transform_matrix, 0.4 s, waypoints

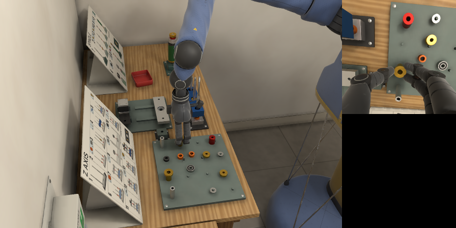R 769 -29 45, -1 1 -100, -2 100 1, 22, tips 0 -23 176, 15 21 178, -15 22 178. Base. Camera 961 933 976, -12 -76 -64, -99 16 0
matrix: -1.000 -0.020 -0.007 0.769 -0.021 1.000 0.006 -0.029 0.007 0.006 -1.000 0.045; gripper: 0.022; thumb: 0.000 -0.023 0.176; index: 0.015 0.021 0.178; middle: -0.015 0.022 0.178
base: 0.000 0.000 0.000

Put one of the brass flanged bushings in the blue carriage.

matrix: -0.939 0.343 -0.006 0.736 0.343 0.939 0.005 -0.081 0.007 0.002 -1.000 0.183; gripper: 0.007; thumb: 0.000 -0.015 0.173; index: 0.015 0.015 0.176; middle: -0.015 0.015 0.176
